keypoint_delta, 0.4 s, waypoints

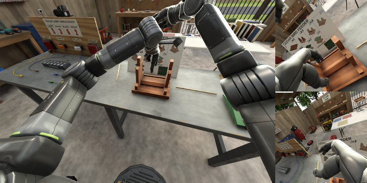R 57 98 578, -86 43 26, 28 0 96, 54, tips 15 12 125, 24 81 125, 6 81 125, -10 40 66, -22 39 59. L 81 287 479, -3 100 2, -29 1 -96, 58, tips 15 -10 124, 24 -83 125, 7 -83 126, -10 -40 66, -22 -39 59. Base. Head 16 40. Camera 480, -2 71 70, 100 3 0

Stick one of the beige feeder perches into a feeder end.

R501500502499501499499501499t500499500i500500500m500500500r500501500l501500499 L501500501498501496501501504t500500500i500500500m500500500r500500500l500500500 B591501499
